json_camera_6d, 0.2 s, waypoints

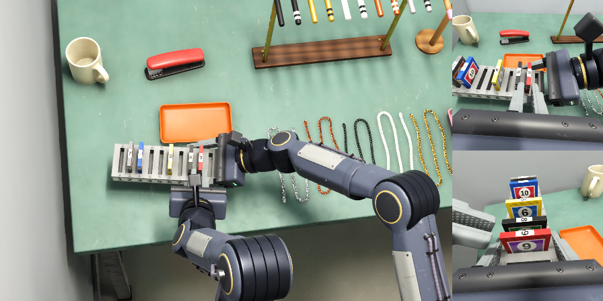R -75 33 1639, -90 14 42, 4 -92 39, 77. L -56 53 1566, -1 -53 85, 100 5 4, 12. Camera 1624, 5 -38 -92
{"right": {"position": [-0.075, 0.033, 1.639], "rotation": [-0.438, -0.363, -0.822, 0.040, -0.922, 0.386], "gripper": 0.077}, "left": {"position": [-0.056, 0.053, 1.566], "rotation": [0.062, -0.849, -0.524, 0.998, 0.049, 0.038], "gripper": 0.012}}

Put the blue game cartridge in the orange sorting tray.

{"right": {"position": [-0.077, 0.043, 1.651], "rotation": [-0.434, -0.365, -0.823, 0.041, -0.921, 0.387], "gripper": 0.068}, "left": {"position": [-0.078, 0.068, 1.564], "rotation": [0.059, -0.850, -0.523, 0.998, 0.048, 0.035], "gripper": 0.012}}
